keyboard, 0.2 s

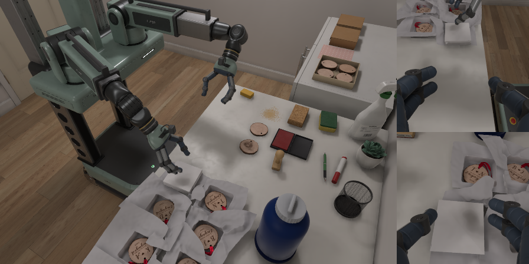R -77 730 561, 60 74 -30, -34 -11 -94, 68, tips 0 -43 146, 12 42 147, -12 42 146. L 44 657 811, -38 67 -64, -85 1 52, 69, tips 0 43 146, 12 -43 147, -12 -42 147. Camera 846, -2 73 69, 100 3 0

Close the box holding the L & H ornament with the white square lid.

esc
